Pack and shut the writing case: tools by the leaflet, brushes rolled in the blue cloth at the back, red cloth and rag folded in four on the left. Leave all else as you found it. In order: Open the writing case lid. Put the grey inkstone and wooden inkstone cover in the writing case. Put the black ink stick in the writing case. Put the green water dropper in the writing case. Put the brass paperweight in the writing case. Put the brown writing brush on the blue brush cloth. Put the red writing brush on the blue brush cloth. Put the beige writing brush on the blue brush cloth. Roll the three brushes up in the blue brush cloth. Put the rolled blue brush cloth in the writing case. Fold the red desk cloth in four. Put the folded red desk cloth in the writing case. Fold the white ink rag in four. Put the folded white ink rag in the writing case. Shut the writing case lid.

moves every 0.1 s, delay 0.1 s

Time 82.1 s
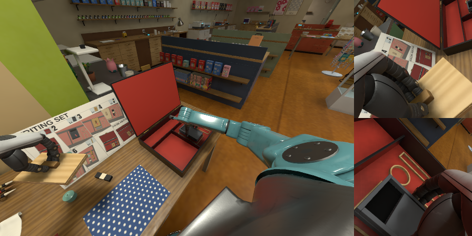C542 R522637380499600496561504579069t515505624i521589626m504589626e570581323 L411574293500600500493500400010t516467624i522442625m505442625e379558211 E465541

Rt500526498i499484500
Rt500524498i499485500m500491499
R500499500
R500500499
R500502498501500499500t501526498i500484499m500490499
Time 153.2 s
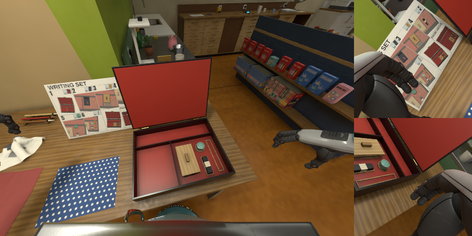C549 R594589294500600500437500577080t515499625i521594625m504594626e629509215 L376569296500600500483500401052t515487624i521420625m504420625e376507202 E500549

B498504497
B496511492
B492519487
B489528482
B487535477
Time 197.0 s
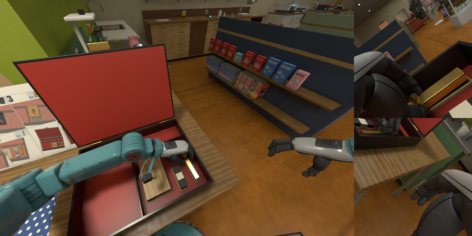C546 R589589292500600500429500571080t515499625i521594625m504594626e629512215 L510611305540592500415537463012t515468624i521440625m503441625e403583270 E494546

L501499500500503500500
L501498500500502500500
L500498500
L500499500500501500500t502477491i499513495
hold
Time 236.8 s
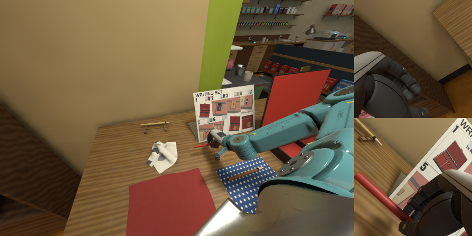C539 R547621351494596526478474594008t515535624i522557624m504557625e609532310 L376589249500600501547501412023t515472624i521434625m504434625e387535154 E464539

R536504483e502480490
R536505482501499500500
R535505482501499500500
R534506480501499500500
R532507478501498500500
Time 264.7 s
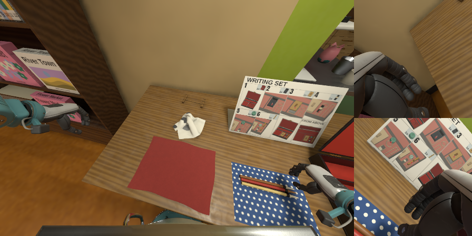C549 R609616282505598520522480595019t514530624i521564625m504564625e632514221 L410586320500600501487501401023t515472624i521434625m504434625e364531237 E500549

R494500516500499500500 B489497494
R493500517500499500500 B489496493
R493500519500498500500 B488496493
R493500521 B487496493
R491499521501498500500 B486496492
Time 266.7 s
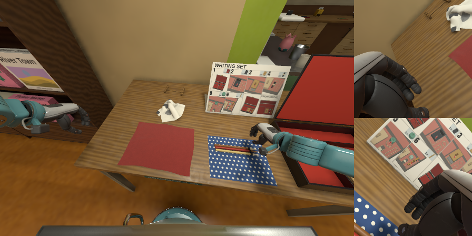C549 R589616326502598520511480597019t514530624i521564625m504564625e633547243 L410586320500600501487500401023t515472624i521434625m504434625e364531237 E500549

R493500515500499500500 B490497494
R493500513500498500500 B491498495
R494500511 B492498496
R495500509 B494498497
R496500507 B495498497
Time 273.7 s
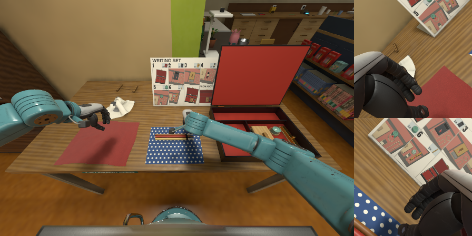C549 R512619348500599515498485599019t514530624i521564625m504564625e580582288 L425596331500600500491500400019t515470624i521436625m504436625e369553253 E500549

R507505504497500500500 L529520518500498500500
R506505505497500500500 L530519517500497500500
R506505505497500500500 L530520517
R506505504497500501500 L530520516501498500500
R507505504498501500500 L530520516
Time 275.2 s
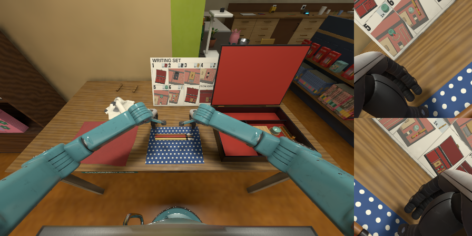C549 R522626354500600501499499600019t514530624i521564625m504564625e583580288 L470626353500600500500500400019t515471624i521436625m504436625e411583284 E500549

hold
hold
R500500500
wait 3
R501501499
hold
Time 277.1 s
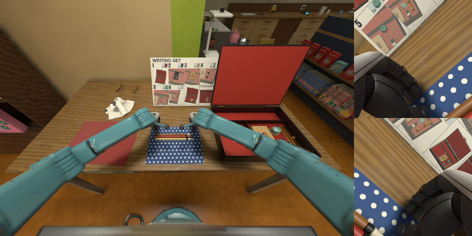C549 R522632354500600500499500600019t514530624i521564625m504564625e583582287 L472632353500600500501500400019t515471624i521436625m504436625e414585283 E500549

R500505499 L500505499
R500503499
Rt501499501i501501501
hold
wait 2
Rt501498500i500502500 Lm500499500
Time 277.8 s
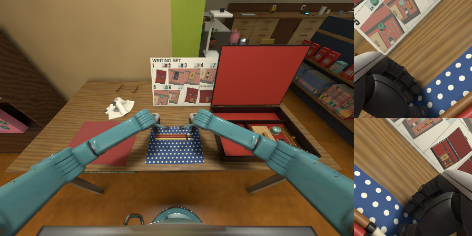C549 R522633354500600500499500600018t514530624i521563626m504564625e582583286 L472634353500600500501500400019t515470624i521436625m504436625e414586283 E500549

Lt500501501
Rt501503500i500496500m500497500 Lt500498500i500502500m500503500
R500503499500500500500t501504500m500496500 Lt500496500i500504500m500505500
Ri500495500m500496500 Lt500495500m500505500
R501503498500500500500t500504500i500494500m500495500 L500501500501500500500i500504500m500505500
Rt500504500i500494500m500496500 L500502499t500496500i500504500m500505500
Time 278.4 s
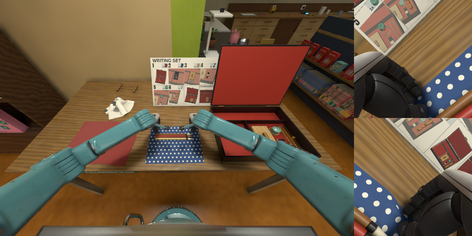C549 R522633354500600501499499600011t515533624i521559626m504560625e582583286 L472634353500600500501500400012t515467624i521440625m504440625e414586283 E500549

Ri500494500m500495500e502498501 Lt500495500i500504500m500505500
R500503499500500500500t500504500i500494499m500495500 Lt500495500i500504500m500505500
R500503499t500504500i500494499m500495500 L499502500501500500500t500495500i500504500m500505500
R500503498501500500500t500504500i500494499m500495500 Lt501494500i500504500m500505500
Rt500505500m500495500 L499502500t500494500i500505500m500506500
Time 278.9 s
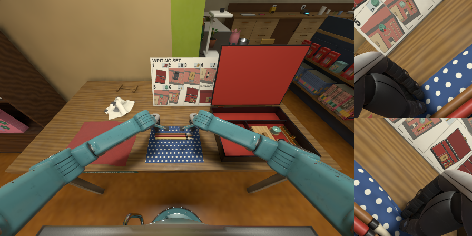C549 R522633353499600501499499600000t515538625i522551625m504552625e583582286 L472634353500600502500502400000t515462625i521446625m504448626e414586282 E500549

Rt500506500m500495500 L500502500t500493500i500505500
R501503499t501503499i499497499m501499499 L500503500501500500500t500493499i500505499
R501503499500500499500t501508498i499494498m501497499 L500503500t500495498i499502499m500502499
R501503499t501512496i498490497m501495498 L499503499t501491497i499505498m500504498
R501503499501500500500 Lt501487495i499507497m501505497
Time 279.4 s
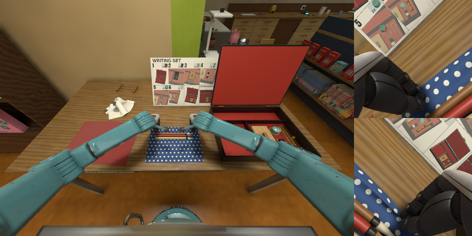C549 R522633353500600503499497600000t515539625i522550626m504550626e584583286 L472634352500600503500503400000t514459625i521449626m504452626e414587282 E500549

R501503499 L499503500501499501500
R501503499 Lm501504498
L500502500
hold
hold
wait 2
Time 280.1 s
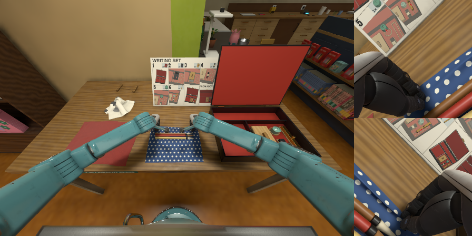C549 R522633353499600504499496600000t515540625i521550625m504550626e584583285 L472634352500600503501503400000t515457625i522449625m504453626e413587281 E500549

hold
hold
hold
hold
hold
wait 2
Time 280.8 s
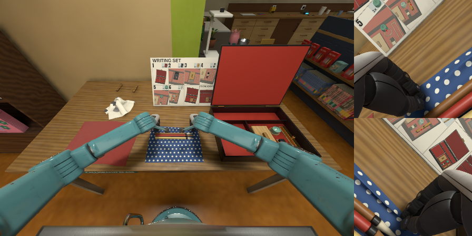C549 R522633353499600504499496600000t515540625i521550625m504550626e584583285 L472634352500600503501503400000t515457625i522449625m504453626e413587281 E500549

hold
hold
hold
hold
hold
hold
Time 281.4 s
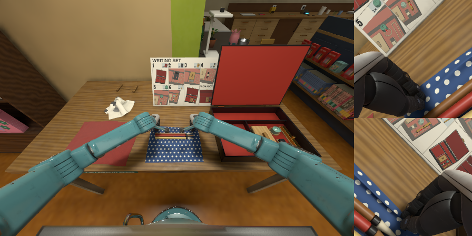C549 R522633353499600504499496600000t515540625i521550625m504550626e584583285 L472634352500600503501503400000t515457625i522449625m504453626e413587281 E500549

hold
hold
hold
hold
hold
hold
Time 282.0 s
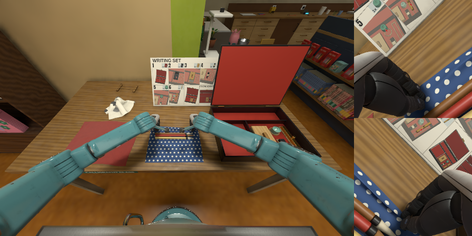C549 R522633353499600504499496600000t515540625i521550625m504550626e584583285 L472634352500600503501503400000t515457625i522449625m504453626e413587281 E500549

hold
hold
hold
hold
hold
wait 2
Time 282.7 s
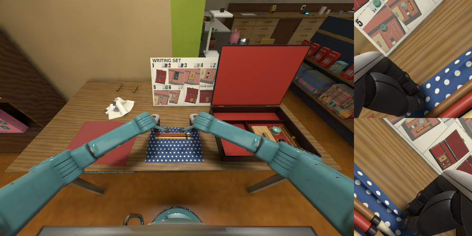C549 R522633353499600504499496600000t515540625i521550625m504550626e584583285 L472634352500600503501503400000t515457625i522449625m504453626e413587281 E500549

hold
R501500498500500499500t502514495i499489496m500495497 L500500500501500500500t501487496i498509497
R501498498501500499500t503522491i498484493m500492495 L500497499t502479491i498514494m500507496
R500496499502500500500t504528487i498480491m501490494 L500495499502500500500t503473488i498518492m501509495
R500494499 L500493499
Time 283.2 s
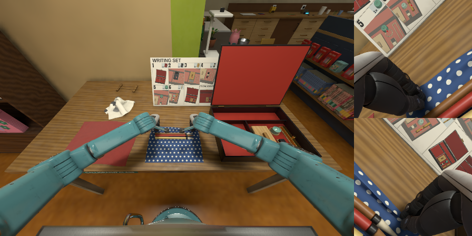C549 R522633352500600505499495600000t515541625i523548625m503549625e584583285 L472633352500600504501504400000t514456624i522451625m503453625e413587281 E500549

R500494499502500500500 L500493499502500500500t504474488m501509495e496496501
R500495500t504527488 L500494499
R500497499 Li499518491
L500499500t501501500i501501500m499496500
R500500500 Lt501501500
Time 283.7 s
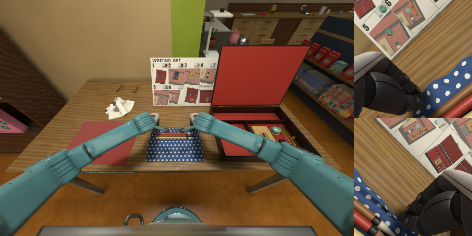C549 R522630352500600507499493600000t514541625i521547624m507550626e585583285 L472631351500600507501507400000t514456624i521450626m505454625e412586281 E500549

hold
Lt501494498i499506498m500500499
Lt501494498i500505498
Lt501497499i500503499m500499500
Li500502499
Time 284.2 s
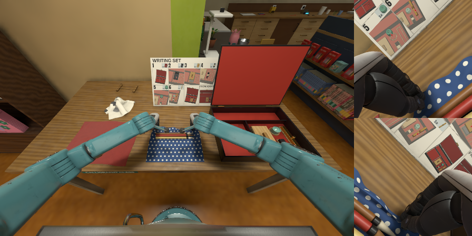C549 R522630352500600507499493600000t514541625i521547624m507550626e585583285 L472630351500600507501507400000t515457624i521449626m504451625e412586281 E500549

Lm499500500
Lt500497499m500501500
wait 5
Lt500498499
hold
hold
hold
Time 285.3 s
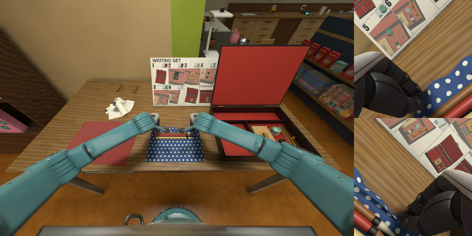C549 R522630352500600507499493600000t514541625i521547624m507550626e585583285 L472630351500600507501507400000t514457624i522448626m504450625e412586281 E500549

Lt500497499
hold
hold
hold
Li500502499
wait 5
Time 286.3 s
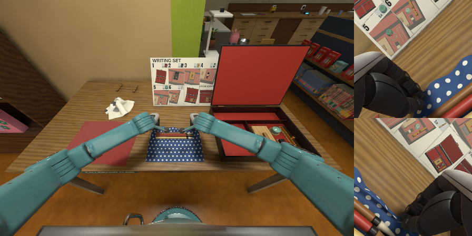C549 R522630352500600507499493600000t514541625i521547624m507550626e585583285 L472630351500600507501507400000t514457624i522448626m504450625e412586281 E500549

hold
R500498499502500500500 L500498499502500500500
R500497497503500500500 L500496497503500500500
R501496495504500500500 L499496495504500500500
R501495494505500500500 L500495494504500500500
R501495493506500500500 L500495493505500500500
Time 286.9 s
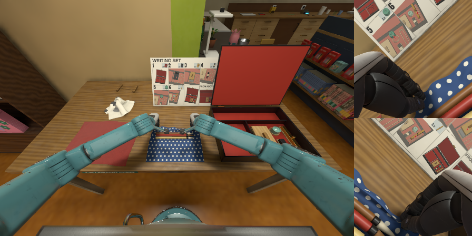C549 R522629351500599510499490599000t514541625i521547624m507550626e586583284 L472629350500599511501511401000t514457624i522448626m504450625e411586280 E500549

R501495492506500500500 L500496492506500500500
R500496491506500500500 L499497491507500500500
R500498490506500500500 L500497490507500500500
R500498490506500500500 L500498490506500500500
R500498491506501500500 L500499490506500500500
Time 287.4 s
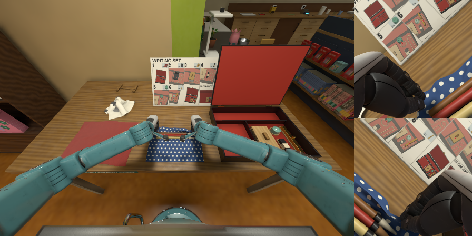C549 R522627347500598521499479598000t514540625i521546624m507550626e589585280 L472627347500598522501522402000t514457624i522448626m504450625e408588276 E500549

R500499491506500500500 L500499491506500500500
R500500490506500500500 L500500490506500500500t500498498
R500501490506500500500e505503494 L500500490506500500500
R500501490506500500500 L501501490506500500500t501493497i499506498m500506499
R501501491506500500500 L500501491506500501500t502483494i499512495m500509497
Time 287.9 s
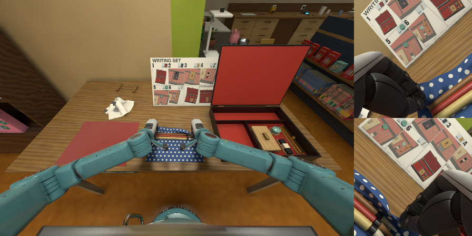C549 R522626342500595532499468595000t514540625i521546624m507550626e591588276 L472626342500595532501532405000t514457623i522448626m504451625e405591270 E500549

R500501490506500500500 L500502490505500501500t503474489i498517492m501511495
R500501490506500500500 L500502490505500500500t503478491i498514494m501504496
R500502490505500500500 L501502490506500500500t501493497i499505498m501499499
R500503490505500500500 L501502490506500500500t501502500i499500500m501497500
R500503490505500500500 L500503490505500500500t499505501i497496502e496501493
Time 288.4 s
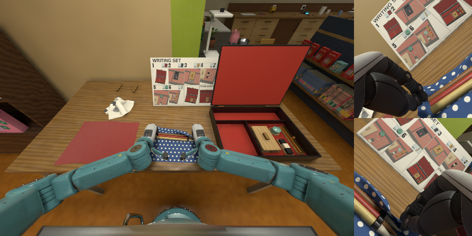C549 R522626337500591542499458591000t513540625i521546624m507550626e593590272 L472627337499591542501542409000t515451622i526454624m504452625e404593265 E500549

R500503491505500500500 L500503491505500500500m500499500
R500502491505500500500 L500502491505500500500
R500503491505500500500 L500503491504500500500t500503500
R500502492504500500500 L500502492503500500500t499504500i500499500m500499501
R500502494503500500500 L500502494503500500500i500499500
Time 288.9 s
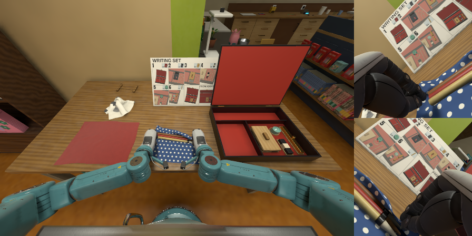C549 R522628332499586550499450586000t513540625i521546624m507550626e594593267 L472628332499586550501550414000t514453622i523449626m504451625e403595261 E500549

R500501496 L500502496m499499501
R501501498501500500500 L500502498501500500500
R500501499 Li501499501m499498501
hold
hold
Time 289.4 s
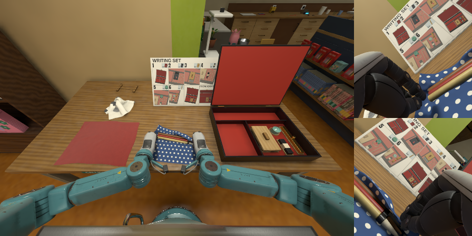C549 R522628331499585553499447585000t513540625i521546624m507550626e594593265 L472629330500585553501553415000t514454621i523448626m503451625e403596259 E500549

hold
hold
Li499501500
hold
Lm501500500
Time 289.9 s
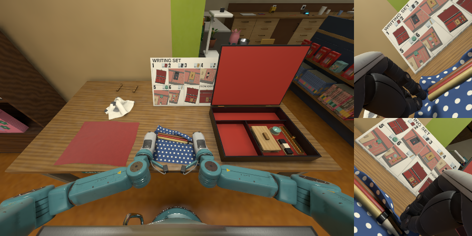C549 R522629331499585553499447585000t513540625i521546624m507550626e594594265 L472629330499585553501553415000t513455621i524448626m502449626e403596259 E500549

Lt499501500
hold
Li500501499m500501499
hold
hold
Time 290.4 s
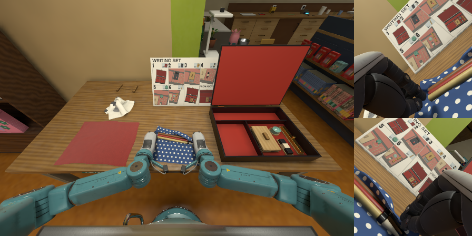C549 R522628331499585553499447585000t513540625i521546624m507550626e594594265 L472629330500585553501553415000t513456621i523449626m503449626e403596259 E500549

hold
hold
hold
hold
hold
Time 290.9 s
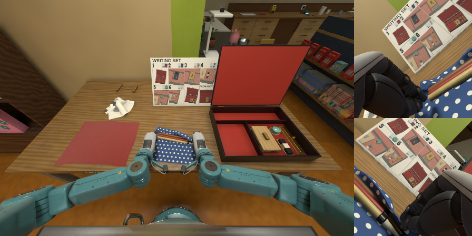C549 R522628331499585553499447585000t513540625i521546624m507550626e594594265 L472629330500585553501553415000t513457621i523451625m503450625e403596259 E500549

hold
hold
hold
hold
hold
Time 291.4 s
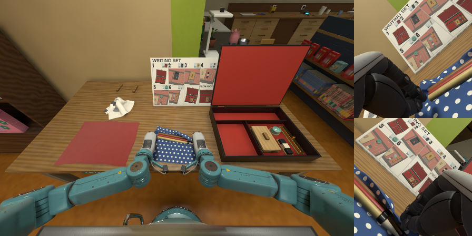C549 R522628331499585553499447585000t513540625i521546624m507550626e594594265 L472629330500585553501553415000t513457621i523451625m503450625e403596259 E500549

hold
Lm501501500
hold
hold
Lt499499500
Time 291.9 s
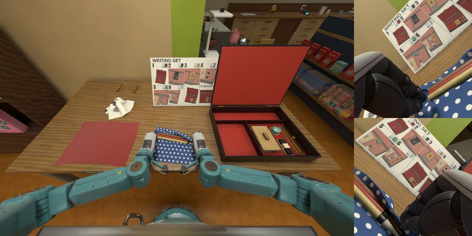C549 R522628331499585553499447585000t513540625i521546624m507550626e594594265 L472629330499585553501553415000t513457622i523451625m504450626e403596259 E500549

Li500498501
hold
hold
Lt499500500m500501499
Li501500500
R500499501499500500500t504525489i498486493m498490495 L500498501499501500500t499503500i501498500m500499499
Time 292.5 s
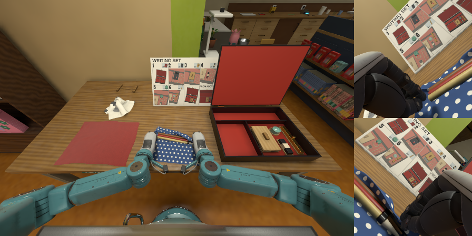C549 R522628331499585553499447585000t513540625i521546624m507550626e594594265 L472629330499585553501553415000t513456622i523449626m504450626e403596259 E500549

R500498503498501500500t504523491i498487494m498491496 L500495502498501500500t499511501i500490501m500491500
R501497504496501500500t504522491i498488494 L500493505496501500500t499519501i501483501m499485500
R501497506495501500500t504520492i498490495m501492496 L500491507495502500500t500519501i501481501m500485500
R501496507494501500500e500494510 L500490509494502500500t501512501i500485500m500490500
R500496508494500500500t504518493i498492496 L500490509493502500500t501504501i498493499
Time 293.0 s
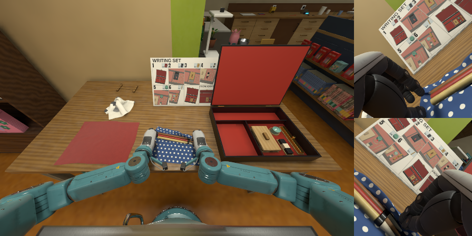C549 R523628332500588548500452588000t513541624i522544623m504550626e594593267 L472626332501587549499549413020t512472623i524437627m503437625e402594262 E500549

R500497508493500500500 L500491511493503501500t501500501i498499499
R500498508493501500500m500492496 L501492512492503501500t501499501
R500498509493501500500 L502494513491503500500t501499500
R501498509494501500500t505519493i501492497 L502497514491503500500t501499500
R501499508494501500500 L502499514491503501500t501499500
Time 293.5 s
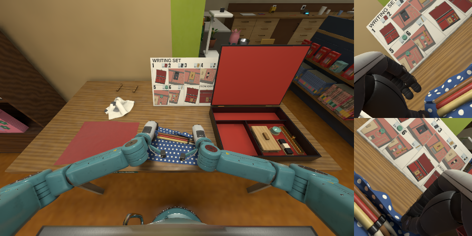C549 R523626336500593537501463593000t511540625i518544623m504549626e593590272 L472622337502593536494536407029t513476624i522431626m504432625e402590269 E500549

R500499508494500500500 L503499514492502501500
R500500509494500500500 L504499514492502501500t501499500i499501499
R500500509494501500500 L504500514492501500500e507491516
R500500509495501500500 L504501514493501500500
R500500508495500500500 L503502513493502501500
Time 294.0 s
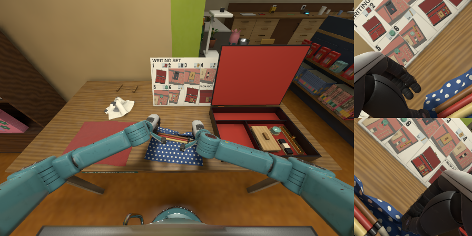C549 R523626340501596527502473596000t511540625i518545624m504549626e591588276 L474622344502598521490521403028t514475624i521432625m504432625e405586277 E500549

R501500508495500501500 L503502513493502501500
R500500508495500501500 L504502514494501500500
R500501508495501500500 L504502513494501500500
R500501507496501500500 L504502511495501501500
R501501506497500500500 L503503509496501501500
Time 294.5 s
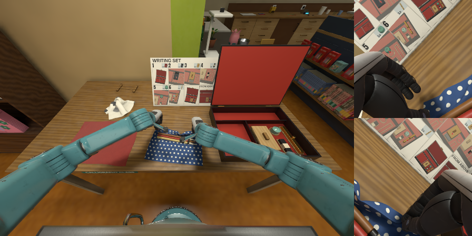C549 R523627344500598518503482598000t511540625i518545624m504549626e589586279 L476623351501600508487509401028t515475624i521432625m504432625e410583283 E500549

R501501505498500500500 L503502507497501500500
R500501503498500500500 L502501505
hold
L500500500500500500500
hold
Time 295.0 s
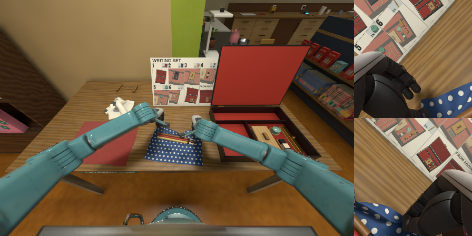C549 R523627346500599514503486599000t511540625i518545624m504549626e588586281 L477624354501600504486504401028t515475624i521432625m504432625e413581286 E500549

hold
hold
hold
hold
hold
